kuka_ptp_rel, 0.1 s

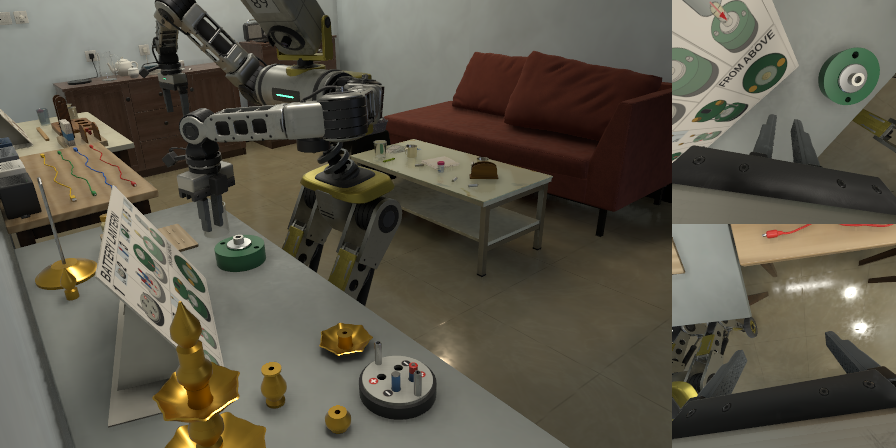R joints 142 11 94 111 42 63 72, 160 -553 275, 0 0 -100, 0 -100 0, 110. L joints 99 43 -99 103 -83 83 -17, 445 161 175, 1 -5 -100, -97 -23 1, 22. Torso joints 358. Base. Camera 904 1127 614, -58 -70 -41, -75 66 -6

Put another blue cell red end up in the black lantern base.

L: PTP_REL {A1 -1.24, A2 -3.09, A3 1.20, A4 -1.27, A5 -0.19, A6 -2.49, A7 1.81}
